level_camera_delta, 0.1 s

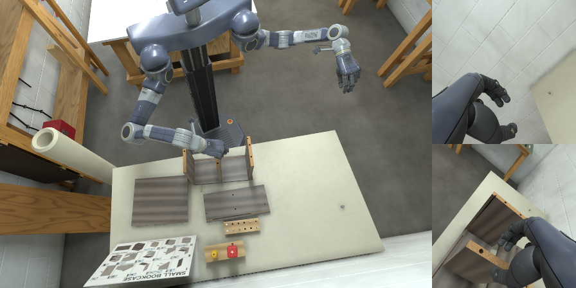R -74 961 376, 1 100 -1, 100 -1 7, 34, tips 15 22 124, 24 72 125, 7 71 125, -10 41 66, -21 39 59. L 507 867 632, 20 86 -47, -7 49 87, 35, tips 15 -22 124, 24 -71 125, 7 -72 125, -10 -40 66, -21 -39 60. Base. Camera 2031, -7 91 40, 100 8 0

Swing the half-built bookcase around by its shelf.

R500527501501500500501t500500501i500501500m500500500r500500500l500500500 L500500500500500500501t500500500i500499500m500500500r500500500l500500500 B500500500
